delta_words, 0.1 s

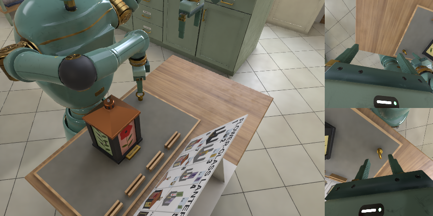R -85 645 709, -1 100 0, -16 0 99, 52. L 119 459 850, 0 100 0, -57 0 -82, 110. Base. Camera 743, 2 74 67, 100 -2 0

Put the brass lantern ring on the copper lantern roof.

R down 9 away 1 ccw 1 L right 0 B500500500
